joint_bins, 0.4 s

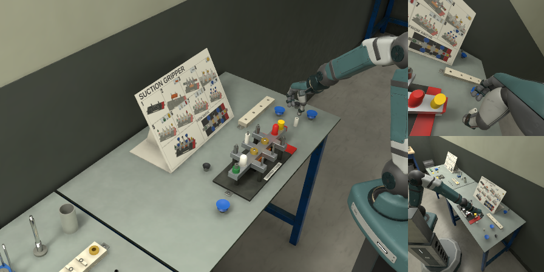R joints 86 14 121 7 1, 110 -511 965, 1 -1 -100, 6 -100 1, 42, tips 15 19 124, 24 75 126, 6 75 125. Torso joints 593. Base. Camera 898 680 1906, -27 -74 -62, -95 31 5

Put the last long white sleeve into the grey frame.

145 168 96 122 127 110 128 128 128 128 128 128 128 128 128 128 128 128 128
